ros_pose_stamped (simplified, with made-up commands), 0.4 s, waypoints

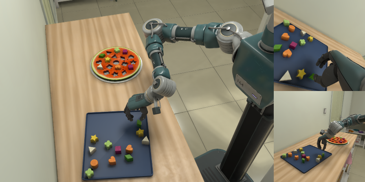R 463 -198 77, 0 0 -100, 82 -58 0, 26, tips 15 26 124, 23 67 125, 7 67 125, -10 40 66, -21 39 59. Base. Camera 803 465 1067, -31 -60 -74, -89 46 0
pose: {position: {x: 0.4626, y: -0.1983, z: 0.0768}, orientation: {x: -0.888, y: -0.461, z: -0.003, w: 0.001}}
gripper: {position: 0.0262}
thumb: {thumb_x: 0.0150, thumb_y: 0.0261, thumb_z: 0.1240}
index: {index_x: 0.0235, index_y: 0.0672, index_z: 0.1252}
middle: {middle_x: 0.0066, middle_y: 0.0674, middle_z: 0.1251}
ring: {ring_x: -0.0098, ring_y: 0.0404, ring_z: 0.0660}
little: {little_x: -0.0214, little_y: 0.0393, little_z: 0.0593}
base: {forward: 0.0000, left: 0.0000, turn_left: 0.000}

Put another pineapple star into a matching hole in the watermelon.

pose: {position: {x: 0.4663, y: -0.1541, z: 0.0618}, orientation: {x: -0.880, y: -0.475, z: -0.003, w: 0.001}}
gripper: {position: 0.0264}
thumb: {thumb_x: 0.0143, thumb_y: 0.0265, thumb_z: 0.1241}
index: {index_x: 0.0235, index_y: 0.0673, index_z: 0.1251}
middle: {middle_x: 0.0066, middle_y: 0.0671, middle_z: 0.1247}
ring: {ring_x: -0.0098, ring_y: 0.0399, ring_z: 0.0656}
little: {little_x: -0.0212, little_y: 0.0393, little_z: 0.0591}
base: {forward: -0.0004, left: 0.0000, turn_left: 0.000}
